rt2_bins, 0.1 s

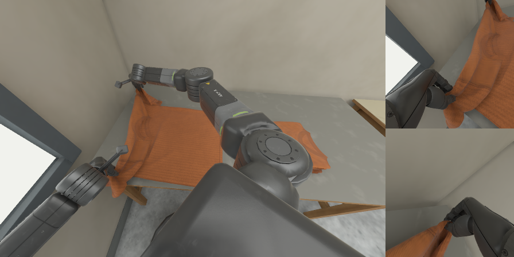R 748 -388 130, 26 -20 -95, 93 -20 30, 0, tips 15 40 124, 22 52 126, 3 47 125, -13 46 122, -28 49 109. L 409 -27 76, 1 -17 -99, -100 -5 0, 0, tips 14 -38 125, 21 -51 126, 4 -51 126, -12 -47 122, -27 -49 109. Base. Head -50 48. Camera 64 -63 575, 40 -51 -76, -77 -64 3

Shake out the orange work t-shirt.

0 129 129 127 128 128 128 254 128 128 128 128 128 128 128 128 128 128 128 128 128 128 128 129 129 128 128 128 128 255 128 128 128 128 128 128 128 128 128 128 128 128 128 128 128 128 128 128 128 128
